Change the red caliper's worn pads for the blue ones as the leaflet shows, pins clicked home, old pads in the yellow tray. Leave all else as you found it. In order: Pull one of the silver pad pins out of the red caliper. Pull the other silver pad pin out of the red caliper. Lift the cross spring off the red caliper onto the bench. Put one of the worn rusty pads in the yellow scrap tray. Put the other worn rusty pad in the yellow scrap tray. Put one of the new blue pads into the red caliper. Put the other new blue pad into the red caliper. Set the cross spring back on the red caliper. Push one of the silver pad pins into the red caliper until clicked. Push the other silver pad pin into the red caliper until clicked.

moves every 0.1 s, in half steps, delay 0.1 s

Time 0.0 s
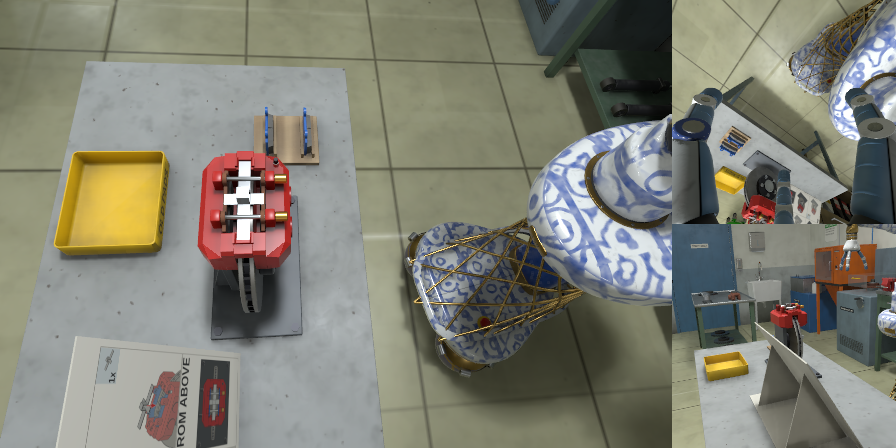C565 R601588395501600501527501404142t500418647i571541647m429541647e680543385

hold
R493502495500502502500t500506500i495497500m505497500
R484504485499506506500t500512500i490494500m510494500
R471506469498510514500i490494500m510494500
R457510454497514520500t500509499i491495499m509495499
R447514446498518524500t500506500i491495500m509495500
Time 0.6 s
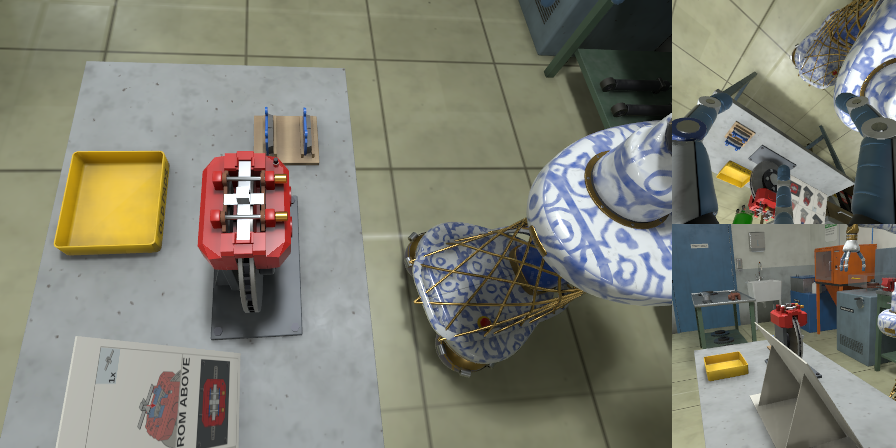C565 R596589390494600500522501402124t500430647i561535647m439535647e680542384

R441516441497520526500t500505500i490495500m510495500
R442516439495520528500t500506500i490494500m510494500
R442514439495520528500t500507500i490494500m510494500
R439514441495518528500t500508500i490494500m510494500
R439516441493518527500t500508500i490494500m510494500
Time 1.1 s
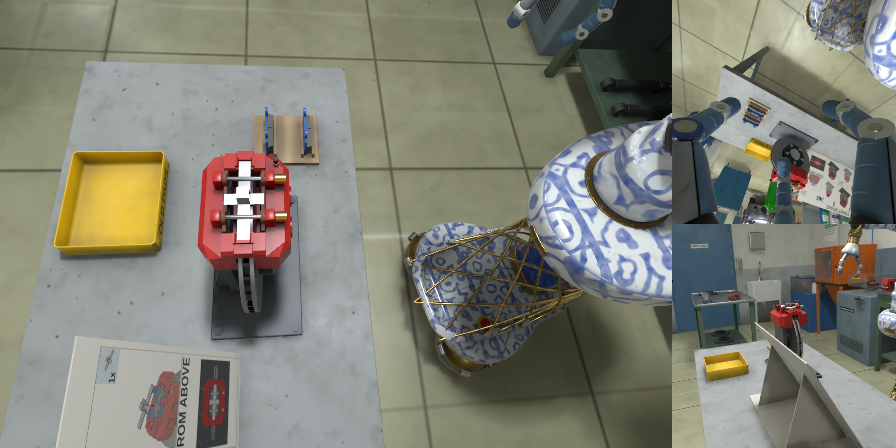C565 R580594375472596501504502400096t500439647i547527647m453527647e680539380

R441516441493518527500t500508500i490494500m510494500
R444514439493518527500t500508500i490494500m510494500e489482480
R442514439493518529500t500509500i489494500m511494500
R439514441493518529500t500510500i489494500m511494500
R441514441493518527500t500512500i489494500m511494500
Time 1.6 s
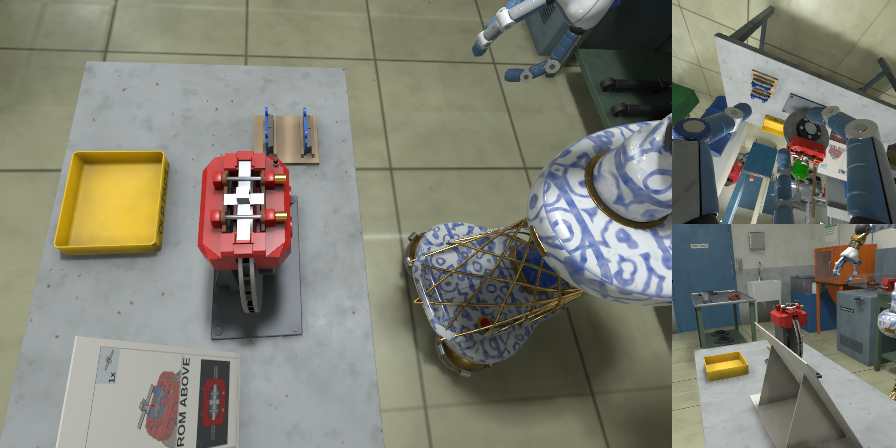C565 R564598359451587503488496401065t500452647i532518647m468518647e676533374

R442516439493518527500t500512500i489494500m511494500
R441514441491516529500t500512500i490494500m510494500
R439514441491514529500t500512500i495497500m505497500
R443510443493514527500t500512500i496497500m504497500
R446508448494512525500t500509500i498499500m501499500
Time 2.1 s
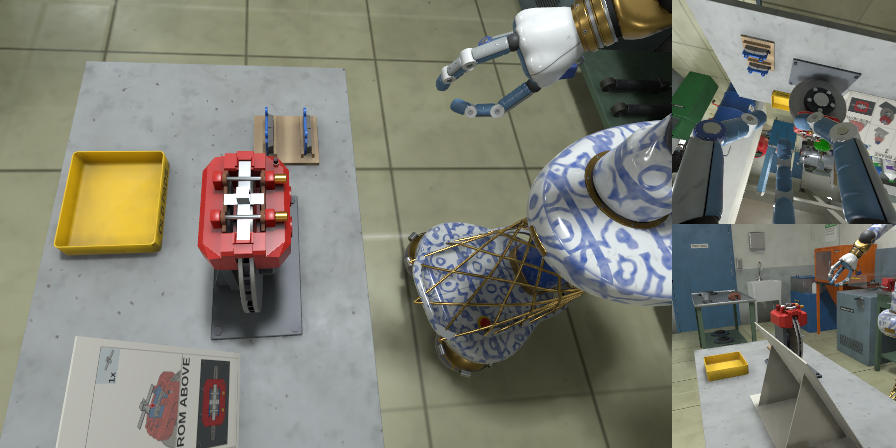C565 R548602344433574507475485404033t500471647i519511647m481511647e665523356

R451510453494512521500t500507497i488493494m512493494e451484410
R459514458495508517500t500503500i499500500m501500500
R466514464493508515500t500505499i495497498m506497498
R469512466493508515500t500512495i488493493m512493493
R462510461495508519500t500499501i502501501m498501501
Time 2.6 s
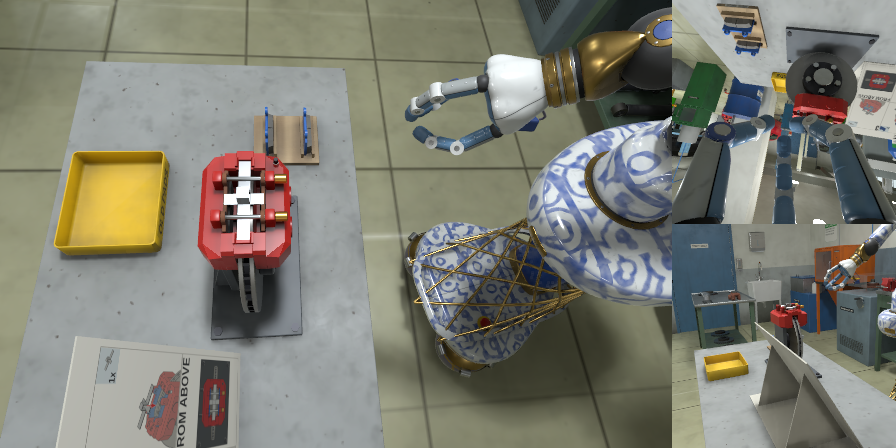C565 R536605333423562510468476408017t500480646i513508645m487508645e653519336

R450514447492510525500t500497502i506504503m493504503
R442516437491512529500i510506505m490506505
R438516436491512531500
R440516439491510531500
R441516441491510529500
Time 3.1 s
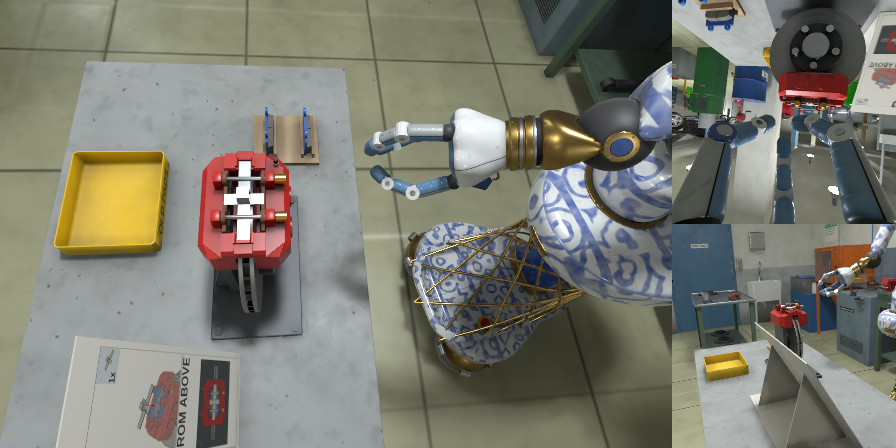C565 R523609319412545514467462414023t500480647i516509647m483510647e632520332

R450514451492508523500
R464512463495506517500
R481506480496504511500
hold
hold
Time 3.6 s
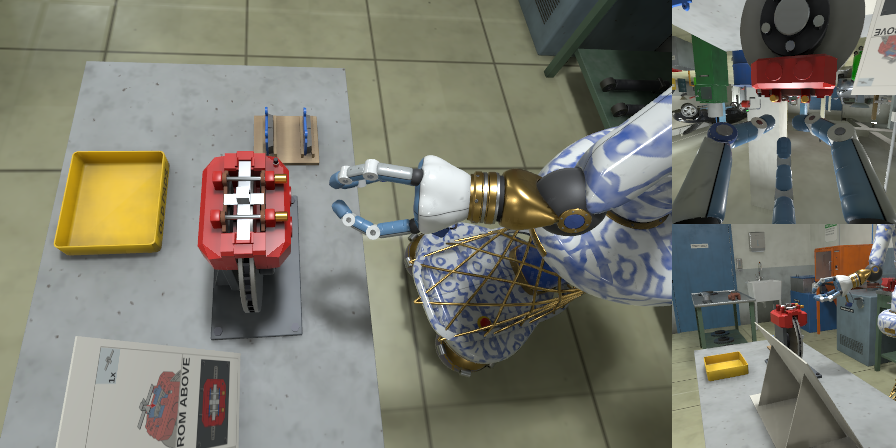C565 R513612309407531518469452418024t500480647i517510647m483510647e614526324

hold
hold
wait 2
R491506506
R479512515
R465522524
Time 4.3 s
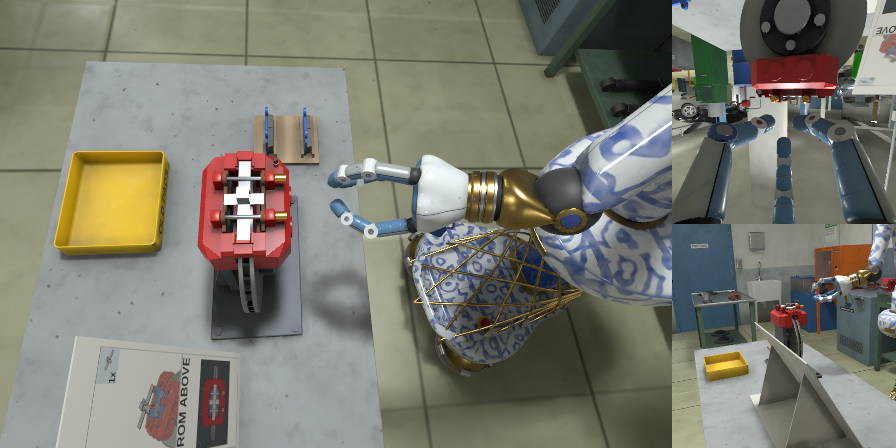C565 R512613310407531517469452418024t500480647i517510647m483510647e613527324

R454526530
R448528529
R448524521
R455518512
R462512508
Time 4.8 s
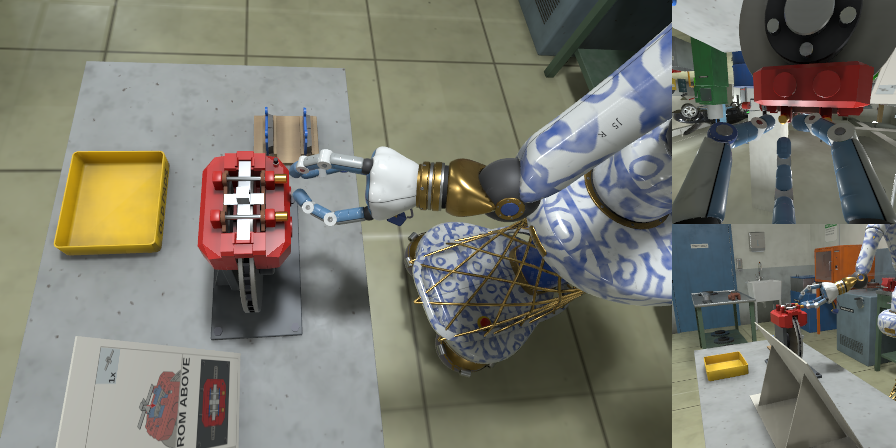C565 R499619316407531518468452418024t500480647i517510647m483510647e603532325

R475506506
R487504504
R496500501
hold
hold
R498500500t500506500i495497500m505497500
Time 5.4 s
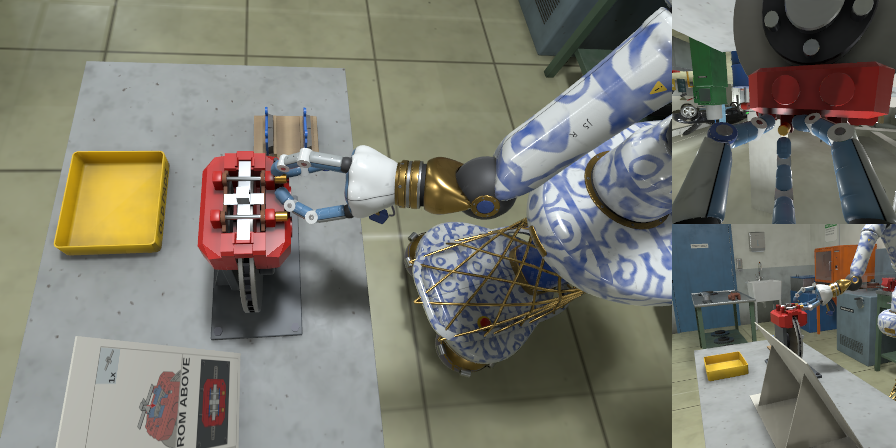C565 R495621317407531518469452418024t500480647i517510647m483510647e598535325

hold
Rt500506500
Rt500506500i495497500m505497500
Rt500501500i495497500m505497500
Ri499500499
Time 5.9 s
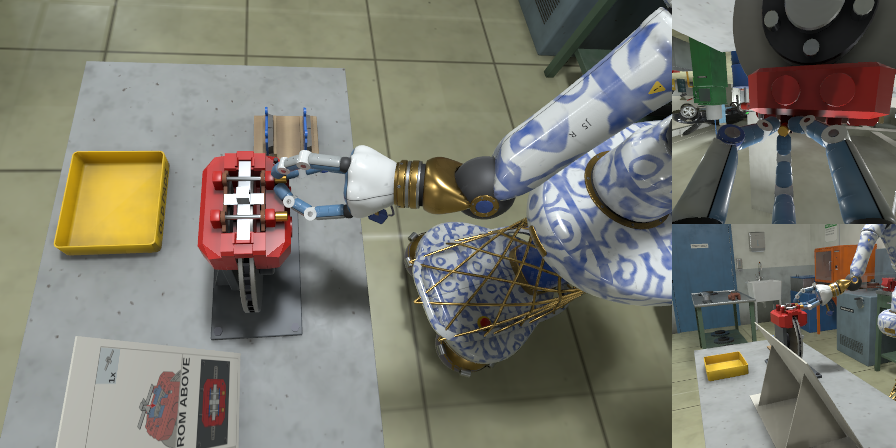C565 R494621317407531518469452418012t500486648i512507647m488507647e598535325

Rt500508496i491495495m508495495
Rt500520489i478488484m521488484
Rt500524486i474485480m526486479
Rt500522487m525486481
R502502500500502500500t500524486i472483478m528485478
Rt500523486i474484479m526485479
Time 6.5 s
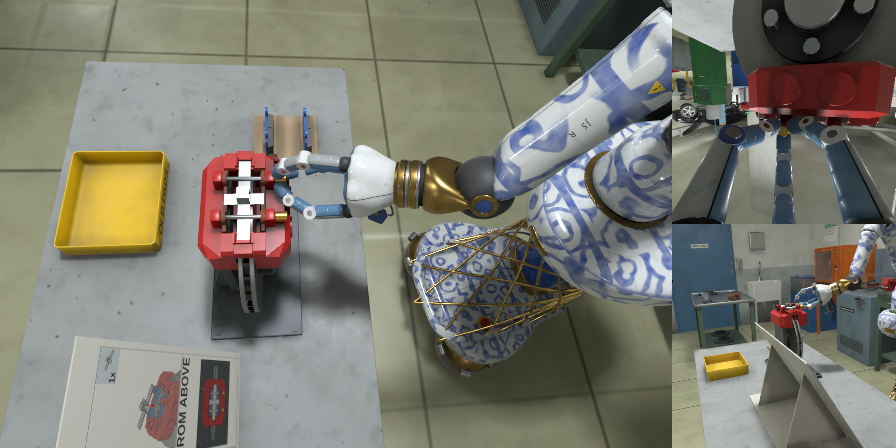C565 R494621317406531517469452418008t500488647i510506646m490505646e598535325

Rt500522487i474484480m526485479
Rt500525484i471482476m529484475
R510500500t500527482i469480473m532482472
R518500499t500528481i467479471m533481470
R531502499
R542502501i467480470
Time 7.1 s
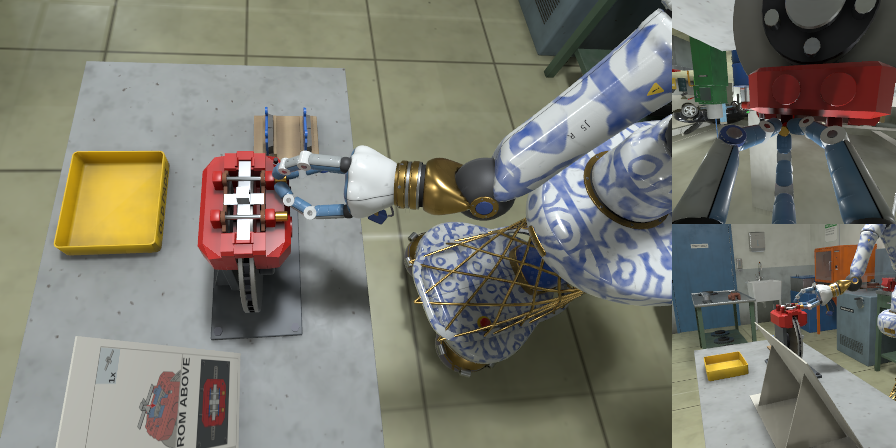C565 R494621317406530518469452418007t500489646i510507646m490506647e598535325

R551498501
R546500502
R546500502
R547500500
R542502501
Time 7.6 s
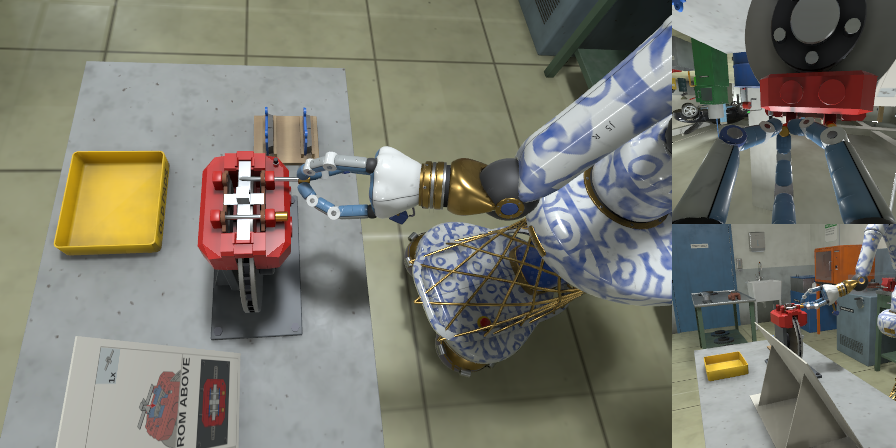C565 R503621318406530518469452418007t500489646i509508646m491505646e602532325

R532504502i468479470m532483471
R516506503t500525483i470480474m530485476
R508508501t500520488i476483481m524489483
R504506501
hold
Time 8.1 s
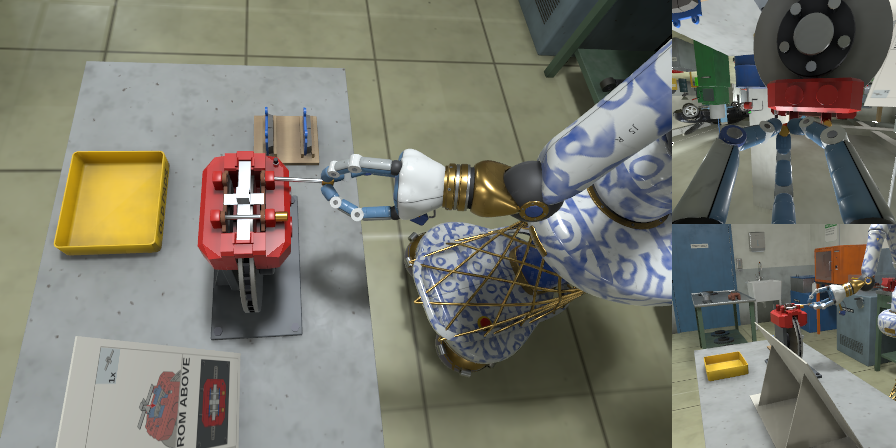C565 R510622318406531518469452418007t500489646i510507646m491505646e604531325

hold
hold
R500502500t500511494i486491492m513494493
Rt500501500i499500500m501500500
Rt500499500i501500500m499500500
Rt500499500i501501500m499501500
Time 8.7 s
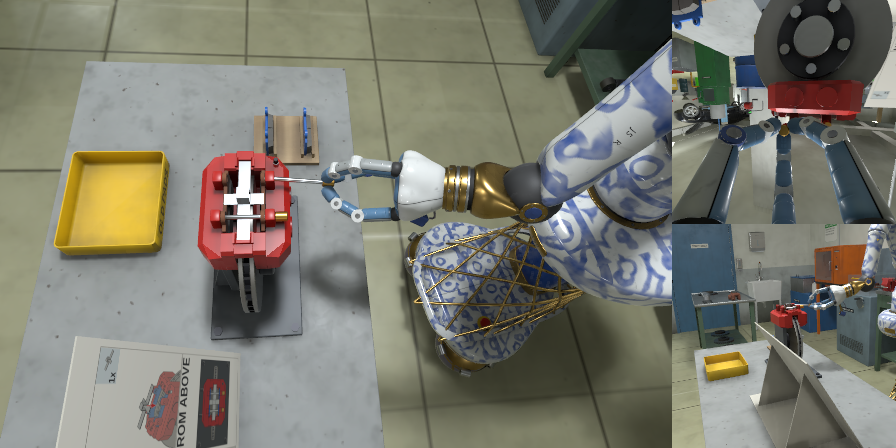C565 R510623318407531518468452418009t500487647i511507647m490505646e604531325

Rt500499499i501501499m499501499
Rt500498499i502501499m498501499
Rt500494499i505502499m494504500
Ri505502500m493504501
R508496499i503501500m495503501
R517490497m498501501
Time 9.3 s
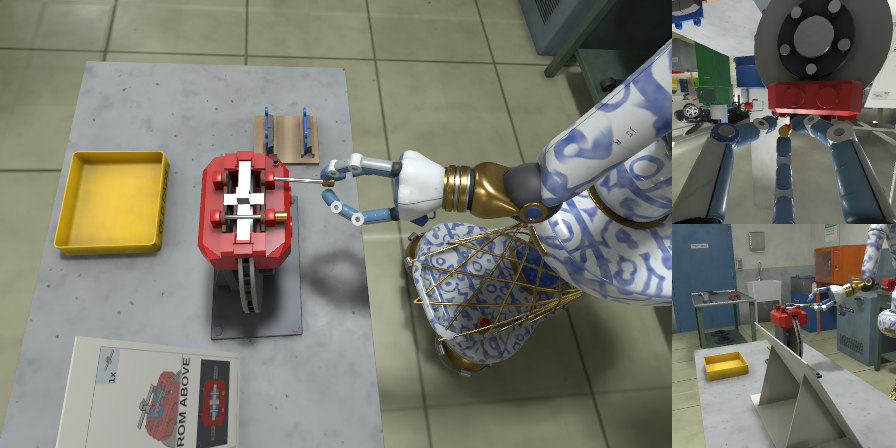C565 R510623318407531518468452418021t500481646i516510646m485509646e604531325

R524482490
R524478482
R504480466
R480486452
R459492442
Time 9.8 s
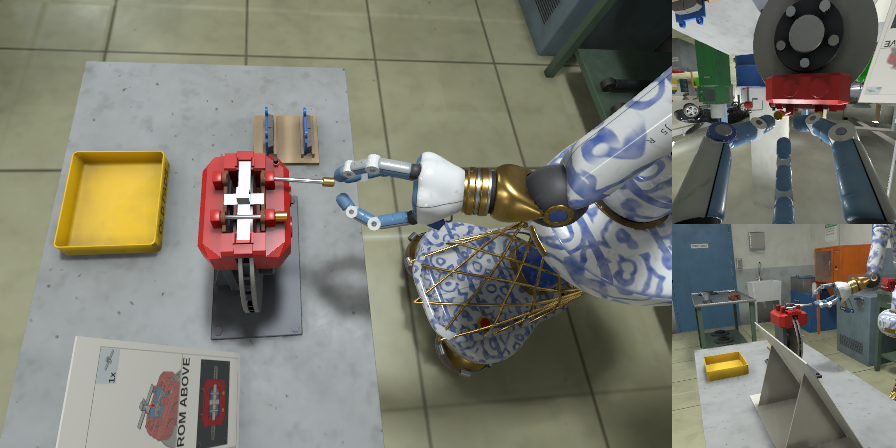C565 R515618314407531518468452418024t500480646i517510646m483510647e609528324

R449496444
R444504460
R445510478
R450512495
R459510505
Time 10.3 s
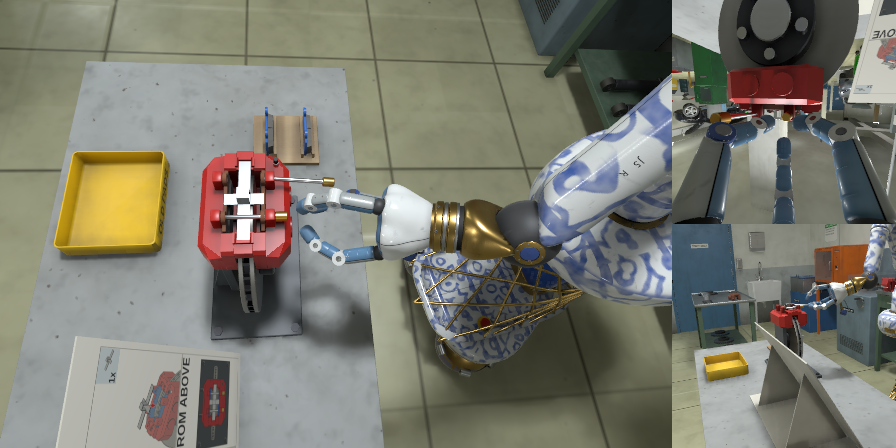C565 R502619302407531519468452418024t500480646i517510646m483510647e602534319

R472508507
R485504505
hold
R498500500
hold
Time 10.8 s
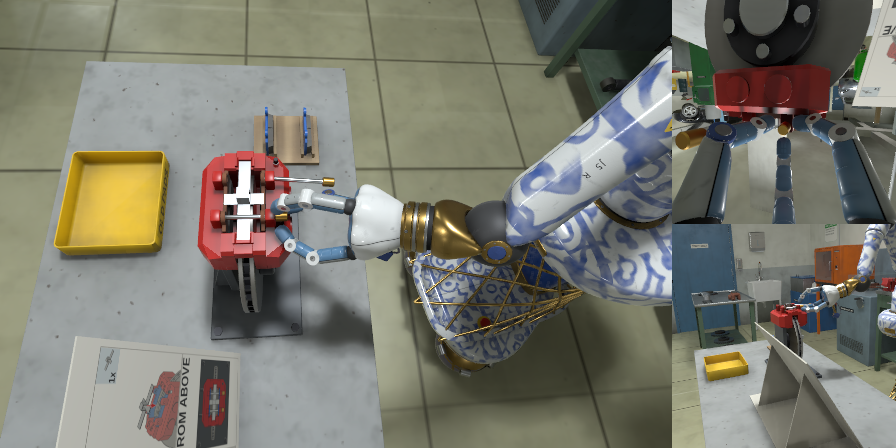C565 R495621303407531518468452418024t500480646i517510646m483510647e597536319

hold
Rt500502500i498499500m503499500
R498500502t500504500i497498500m505498500
hold
Rt500504500i496497500m505497499
Rt500504500m505497499
Rt500504500i496498500m504497500
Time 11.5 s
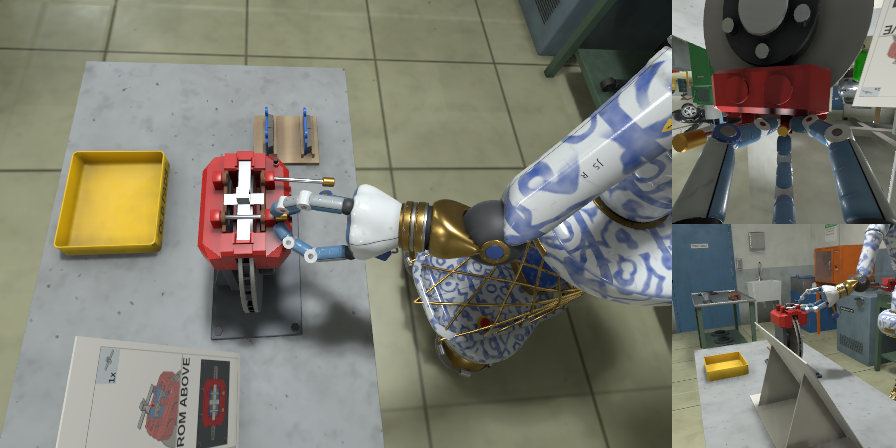C565 R495621303407531518468452418014t500484646i513508646m488507646e597537319

Rt500500501i496498500m504498500
Rt500505497i493496496m507496496
R500500500t500516491i480488486m520489486
Rt500526483i469482474m530483474
Rt500527482i468481471m531482471
hold
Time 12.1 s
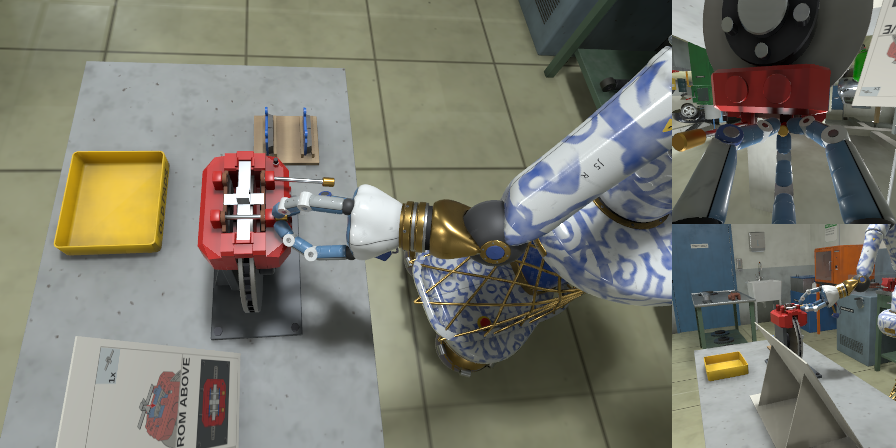C565 R495621303407531518468452418008t500487646i511506646m491505646e597537319

R502500500500500500500i469482472
Ri469482473
R510500502
R518500501
R530500501
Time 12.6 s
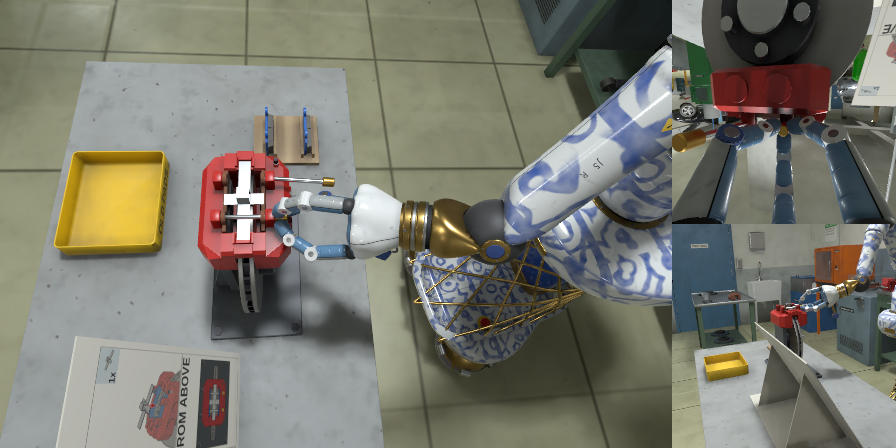C565 R495621303406530518469452418007t500488645i510506645m491505646e597536320

R542500501
R553500501
R549500500
R545500500
R544500502
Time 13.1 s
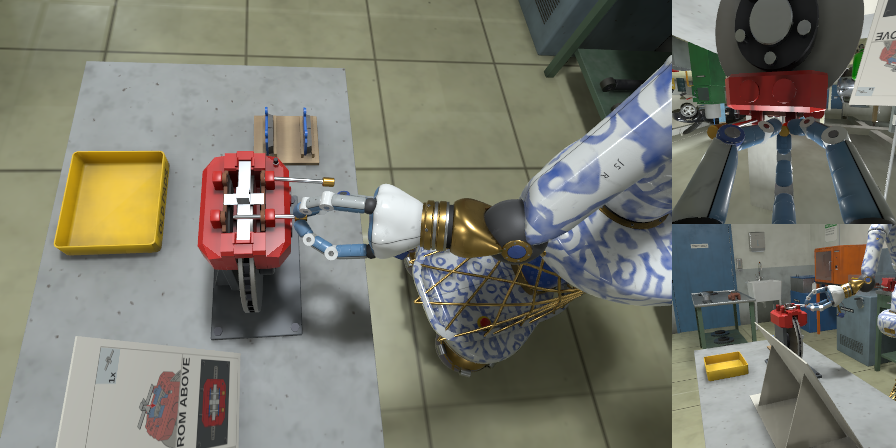C565 R502621304406530518469452418007t500488645i510508646m491505645e600534320

R542502501
R532504502m530484474
R516506501
R508508501
R504506501
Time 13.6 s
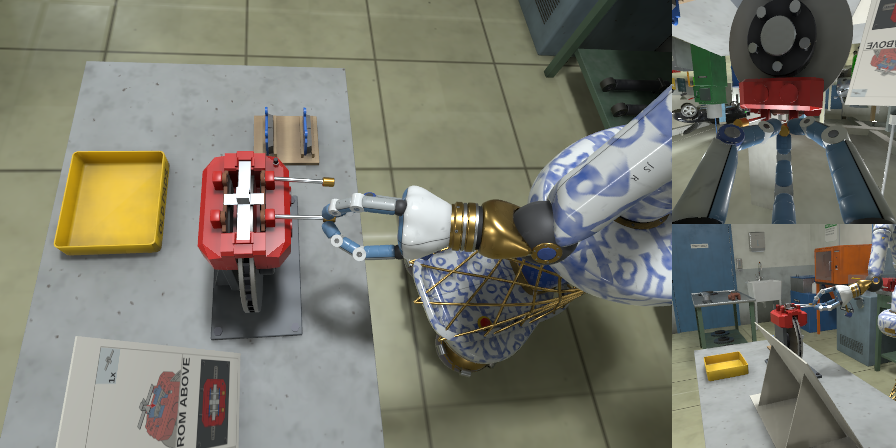C565 R511621304406530518469452418006t500488645i510507645m492505645e604532320

R502502500
hold
hold
R500502500t500513492i482489488m517491489
Rt500499500i499500500m501500500
Ri501500500m499500500
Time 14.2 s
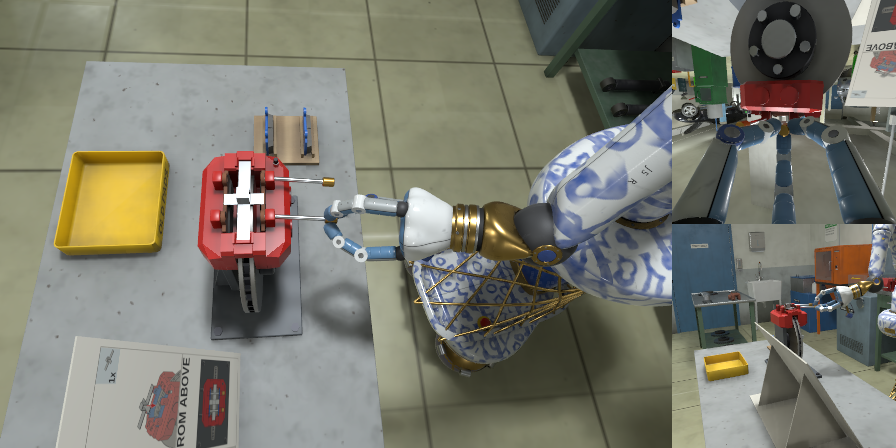C565 R511622304406530518469452418007t500487645i510507646m491504645e603533320

Rt500499500i501501500m499501500
Rt500499499i501501499m499501499
Rt500498499i501501499m498501499
Rt500493500i506503500m492505501
R502500500i506503501m490506502
R508496499m493504502
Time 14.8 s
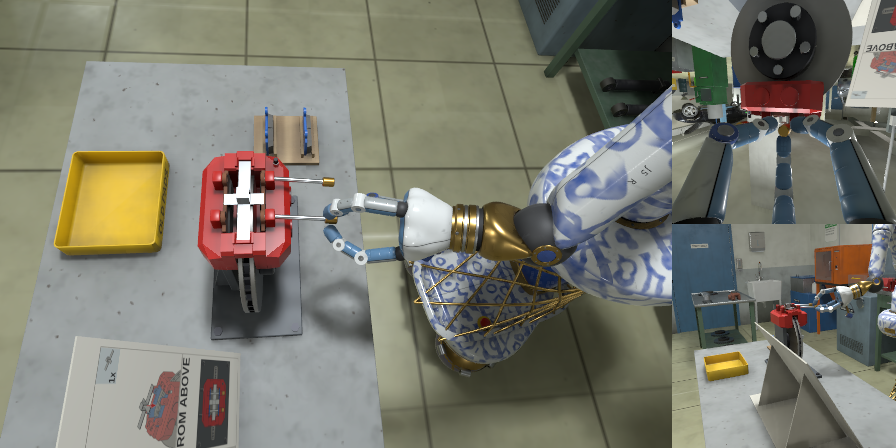C565 R511622304407531518468452418019t500481646i515510646m486508645e603533319

R517488497498500500500t500498501m497502501
R529478495494500497500i501500500
R536472494490502490500
R527466499478506476500
R518466499464508463500
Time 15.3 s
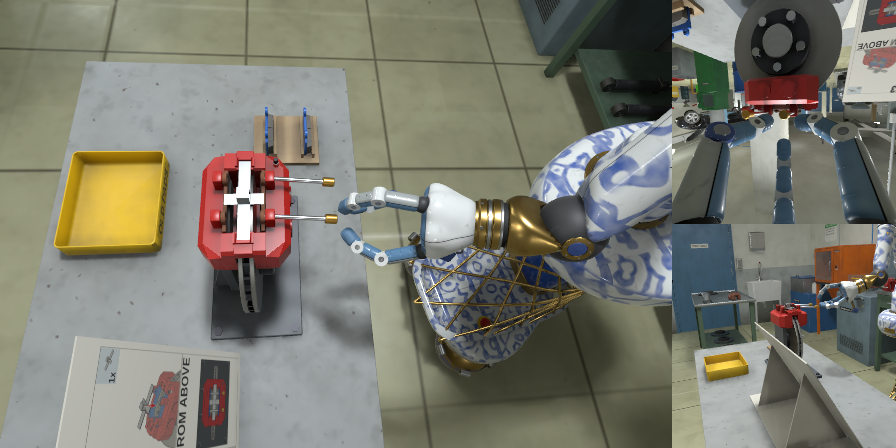C565 R518618303408537517465449421028t500478647i519511646m481511646e610528321

R514470498459512456500
R513476494459514454500
R512480490463516457500
R512482490467518458500
R514486490471520458500
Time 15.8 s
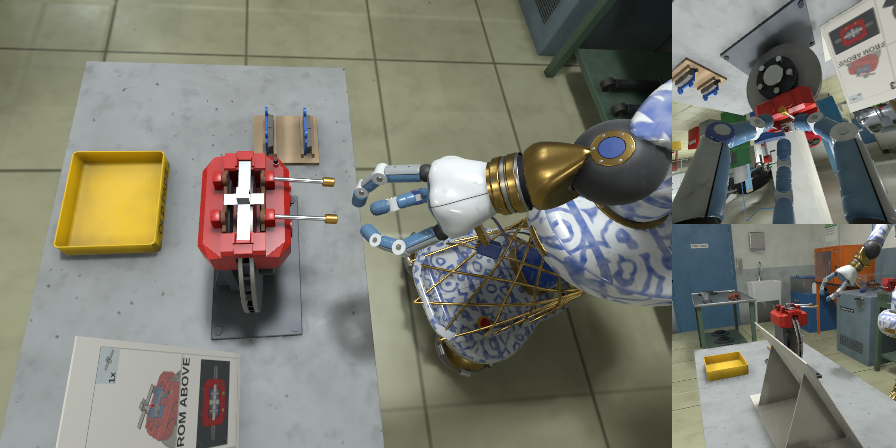C565 R522612302431572509436445446028t500478647i519511646m481511646e625522329

R516488489472524452500e474506520
R520490487472530442500
R524490488475534435500
R525490484481536434500
R523492486488532443500
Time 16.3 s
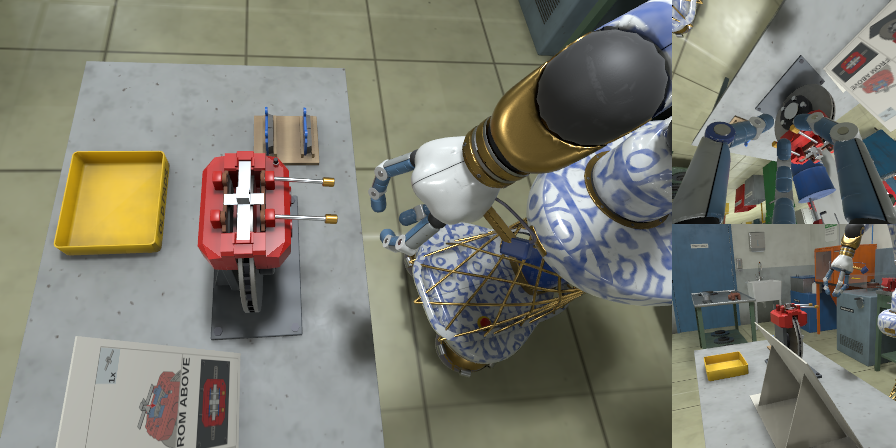C565 R529609298473596501406474478028t500478647i519511646m481511646e618524333

R516494491493526456500
R511498496499516471500
hold
hold
hold
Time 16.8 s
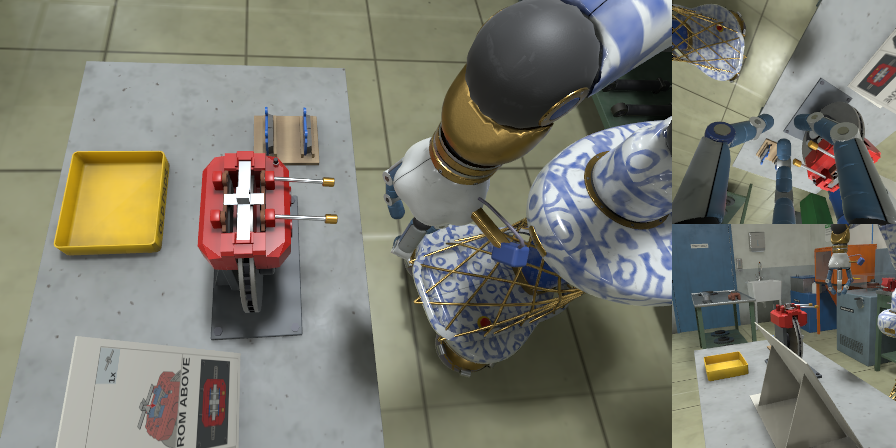C565 R532608296500600500400500494028t500478647i519511646m481511646e605530332

hold
B502499500
B508494500
B516488500
B524482500
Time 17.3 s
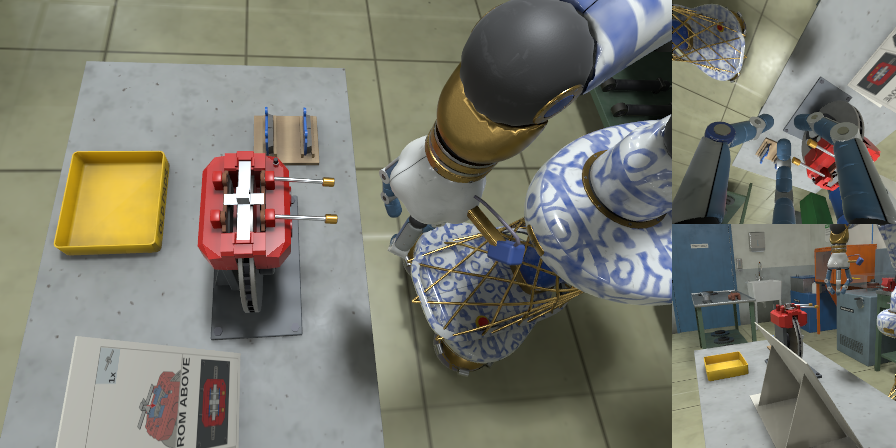C565 R530608297500600500400500494028t500478647i519511646m481511646e603530333

B531477500
B537474500
B541471500
B542470500
B541470500
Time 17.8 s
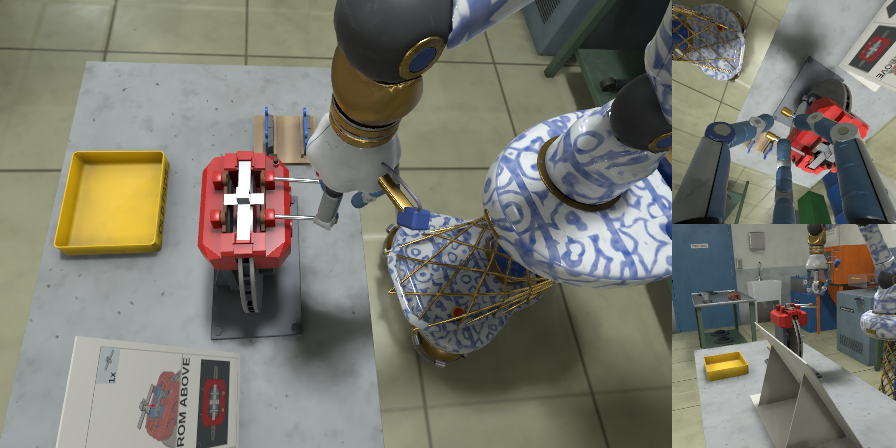C565 R509608304500600500400500494028t500478647i519511646m481511646e584530340

B538473500
B533476500
B527480500
B519486500
B510493500
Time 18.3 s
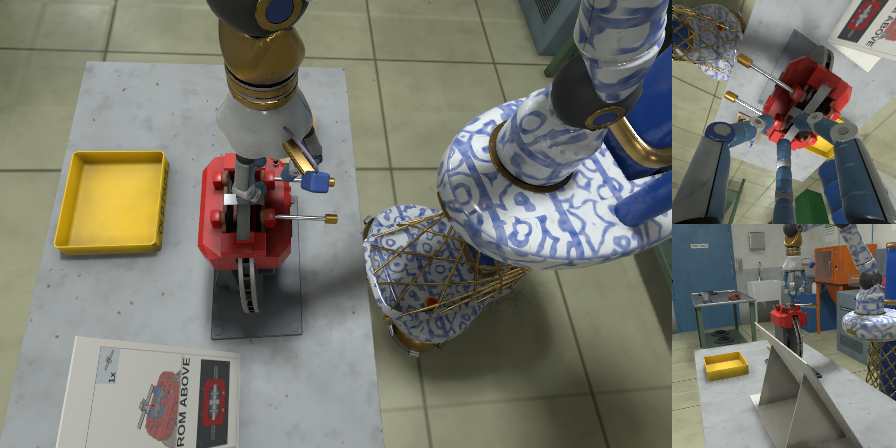C565 R489608312500600500400500494028t500478647i519511646m481511646e563530348

hold
hold
hold
hold
hold
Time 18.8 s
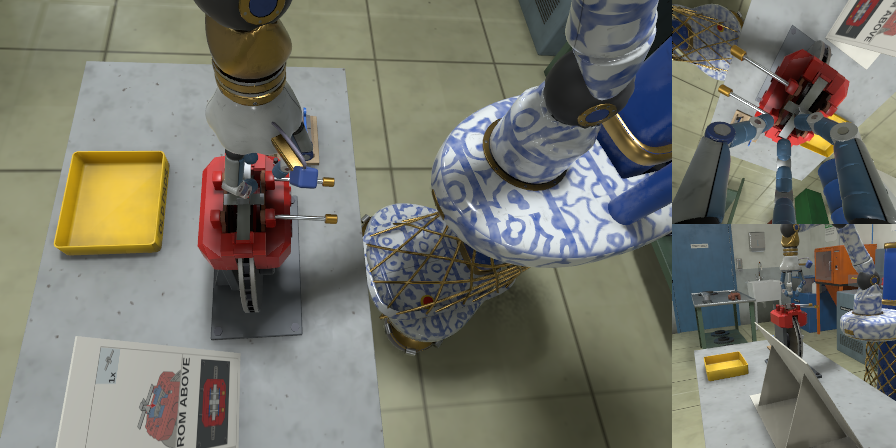C565 R487608313500600500400500494028t500478647i519511646m481511646e560530349

hold
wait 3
R495504495
R489510492
R482520487500500498500
R480528484
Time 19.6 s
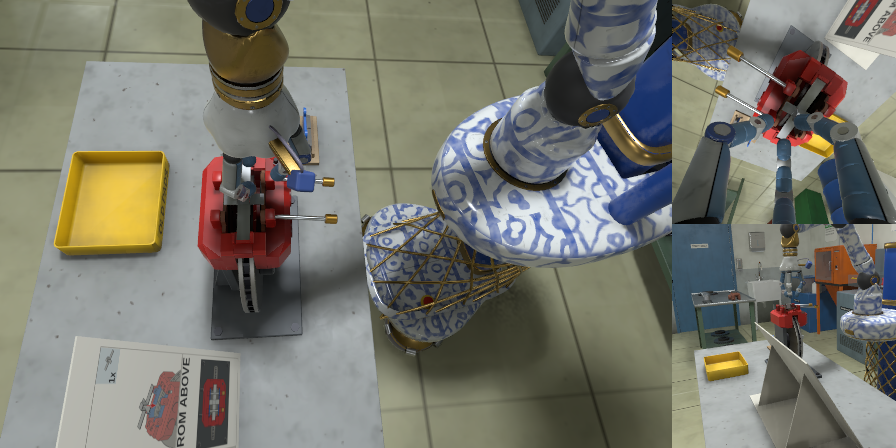C565 R486609312500600500400500494028t500478647i519511646m481511646e558530348

R486532487
R493530495
R498524500
R500516500
R502508500
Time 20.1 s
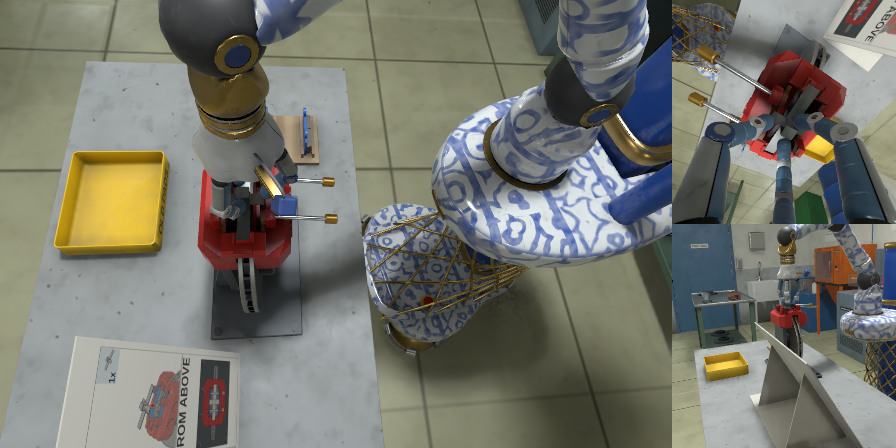C565 R483617309501600500400501494028t500478647i519511646m481511646e553534347

hold
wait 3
Ri498498501m503499501
hold
hold
Ri497499500m502498500
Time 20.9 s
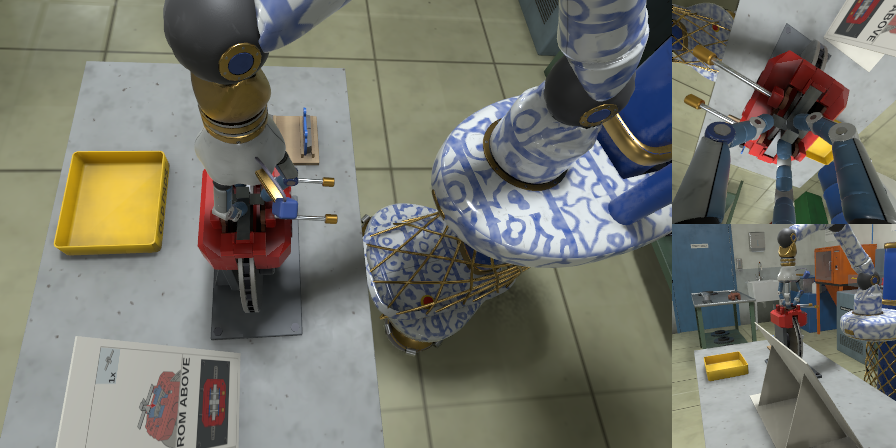C565 R483618309501600500400501494026t500478647i518510647m483510647e553534347

Ri497499500m502498500
Ri497499500m503498500
Ri497498500m503498500
Ri497498500m503498500
Ri497498500m504498500
Ri496498499m505498499
R500500500i495499499
Rm504499498
hold
R500492500
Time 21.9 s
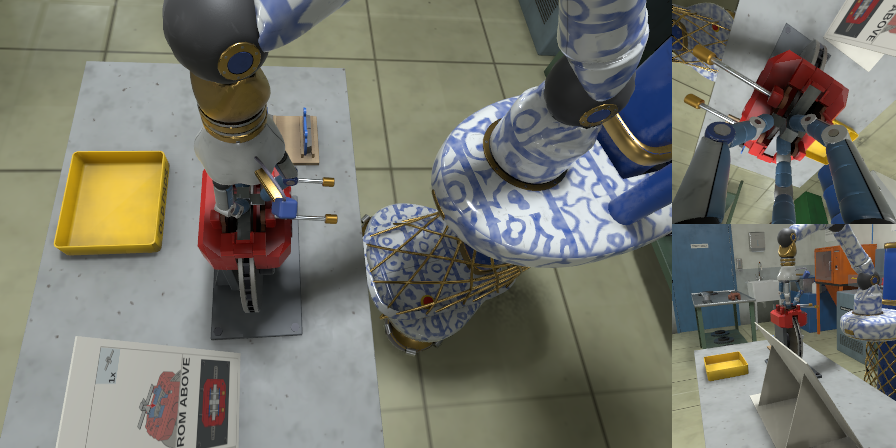C565 R483618309501600500400501494020t500478647i514508648m486507648e553534347

R500480500
R503464496
R506458487
R517464462
R530478434
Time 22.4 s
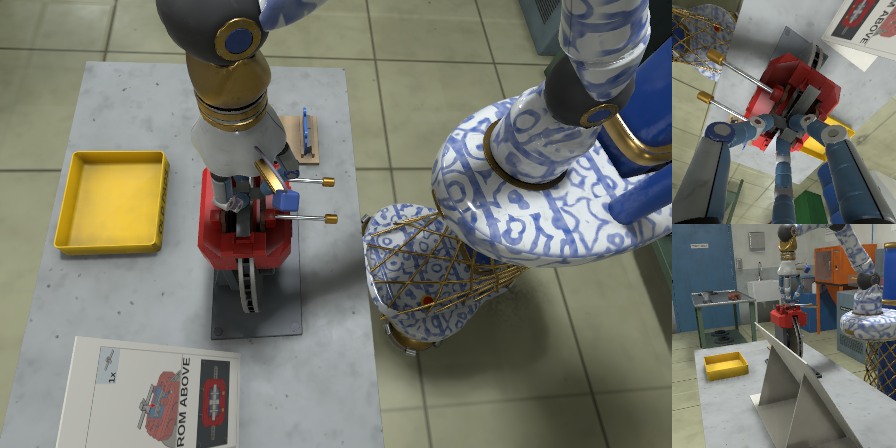C565 R484611308501600500400501494020t500478647i514508649m486507648e555533346

R542490412
R546494400
R549498395498500500500
R549504397
R545522408
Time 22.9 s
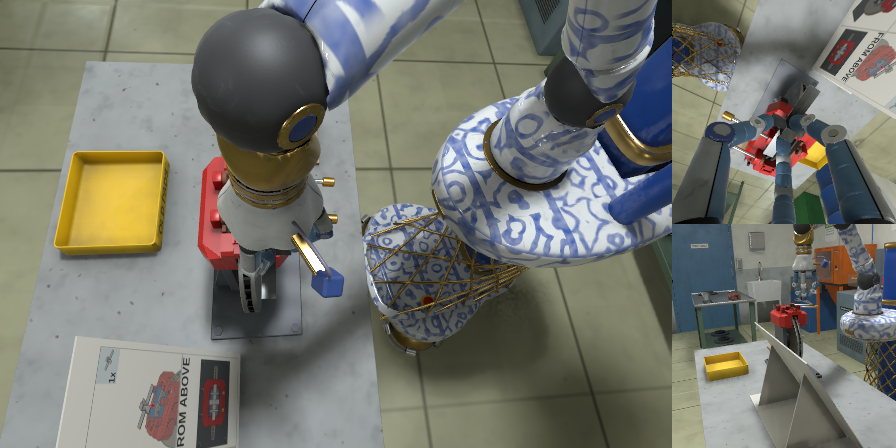C565 R494608286501600500400501494020t500478647i514508649m486507648e557533338

R536542425
R526572446
R517596460
R514610468e471530479
R513610470
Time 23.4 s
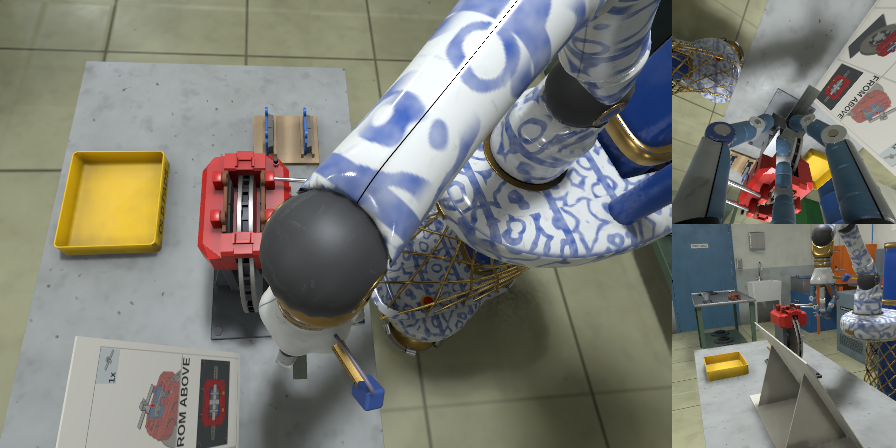C565 R503623268501600500400501494020t500478647i514508649m486507648e554538328

R515612470
R516612468
R515612470
R513610472
R510608475
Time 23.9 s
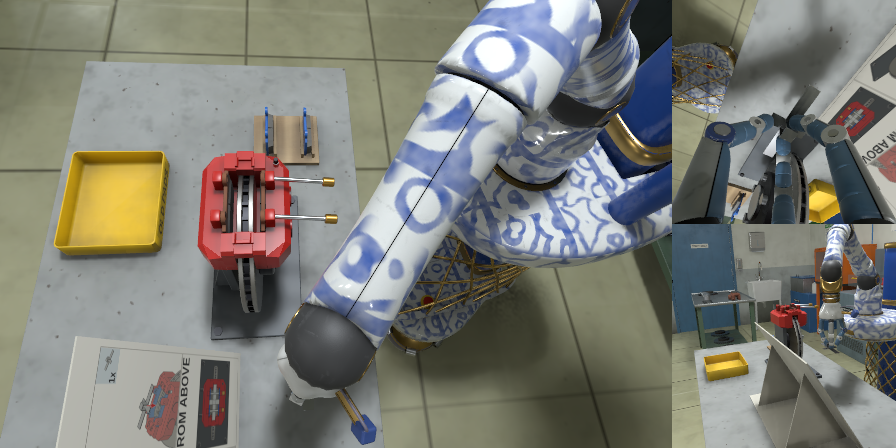C565 R508652260501600501400502494020t500478647i514508649m486507648e547548319

R507604481
R504594489
R503582496
R500562500
R500542502
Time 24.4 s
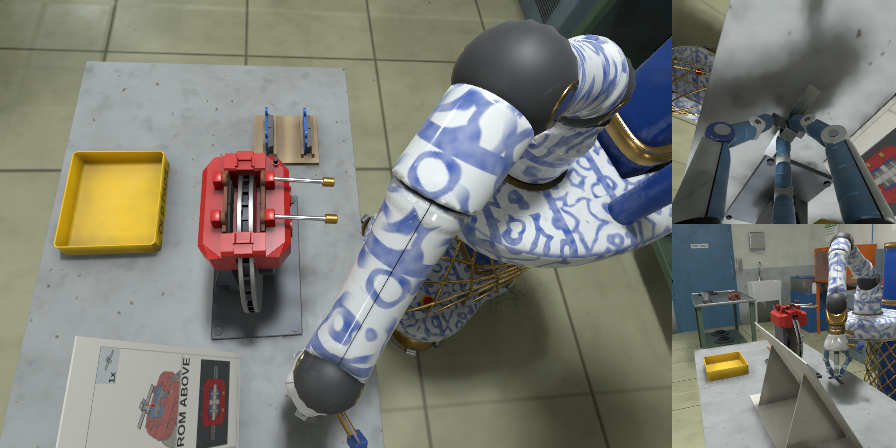C565 R510678255501600501400501494020t500478647i514508649m486507648e541562309

R498524502
R500516500498500500500
hold
hold
hold
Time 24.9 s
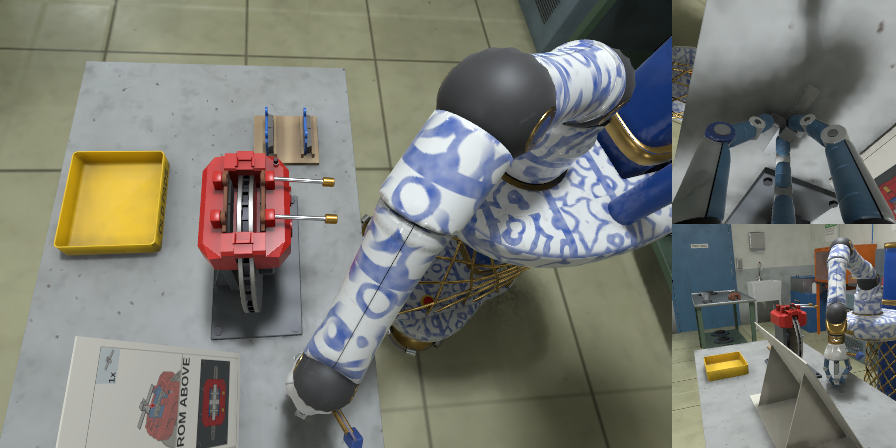C565 R510685255501600500400501494020t500478647i514507649m485507648e540566308

R500500502
Ri497500499m503500499
Ri499500500m501500500
R500498500i501500500m499500500
Rt500498500i501501500m499501500
Rt500497500i502501500m498501500
Rt500499500
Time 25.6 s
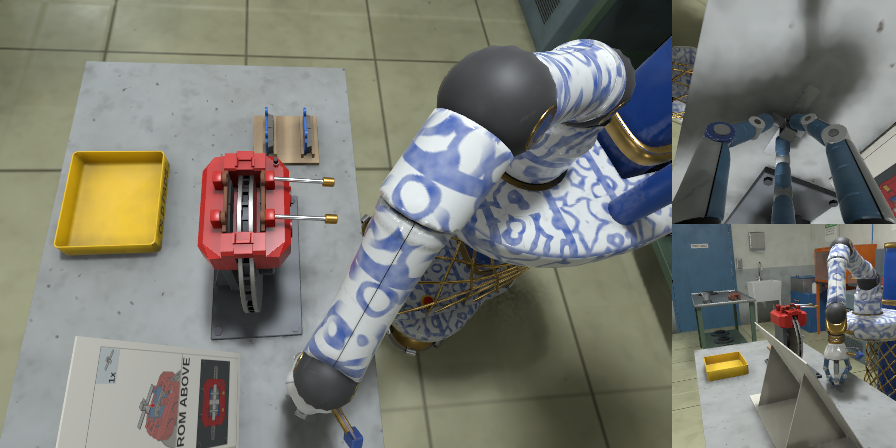C565 R510685256501600500400501494022t500477647i515508649m484507648e540566308

Rt500501500m499501500
Rt500503500i503502499m497503499
R500496500t500504500i502502498m499502499
R500488500i501502498
R500474500i500501499
R499450504500502500500e505470519
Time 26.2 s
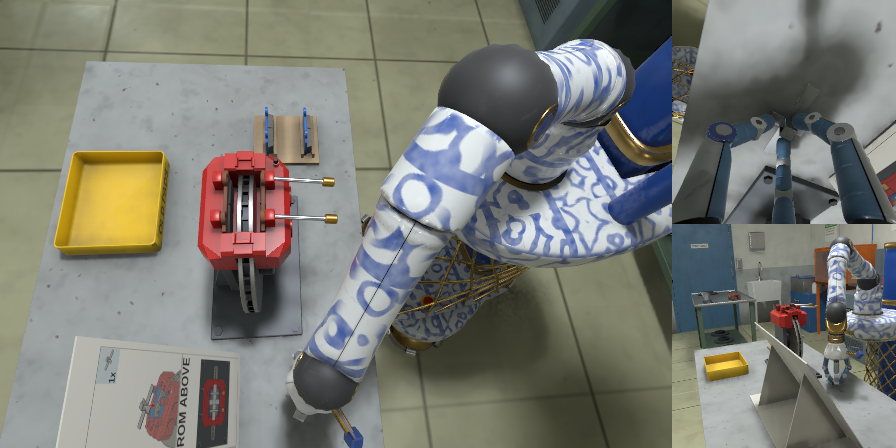C565 R510684256501600500400501494025t500480647i518510647m482510647e540565308

R497430508500506500500
R491410517500516500500
R488396522500524500500
R485390526500528500500
R483388529502532498500
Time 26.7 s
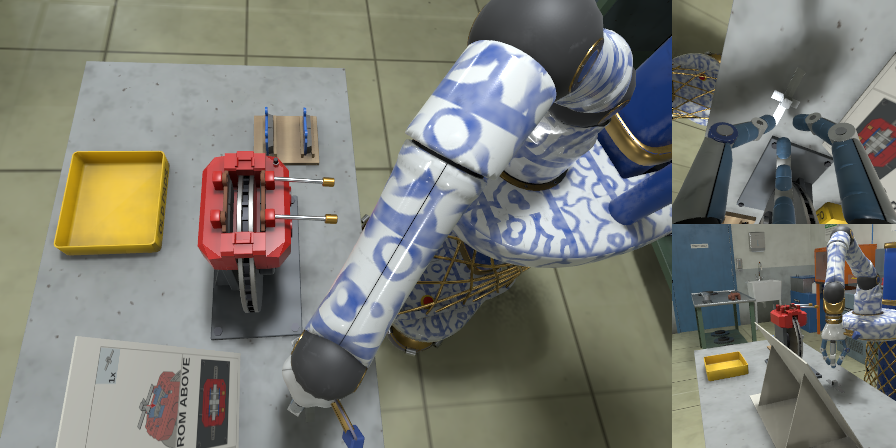C565 R508664258500600499400501505024t500480647i518510647m482510647e544553315

R483386529502534498500
R483386527500532498500
R483386529500532498500
R482388531502532498500
R482388531502532498500e522474526
